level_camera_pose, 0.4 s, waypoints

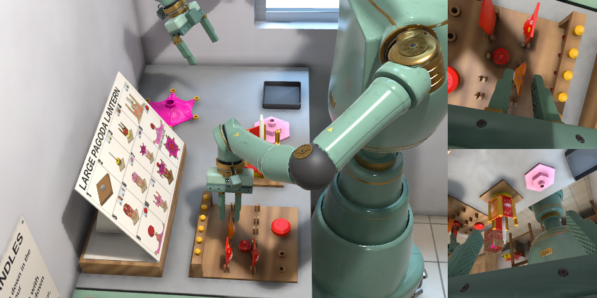R -106 924 1348, 47 85 -24, 48 -2 88, 110. L -43 1122 912, -6 93 -37, -100 -2 10, 25. Base. Camera 1220, -4 70 71, 100 5 0
R474731587547585476548498588110 L489781478494593463400498510025 B500500500

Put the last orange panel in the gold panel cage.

L489782478495593463400498510025
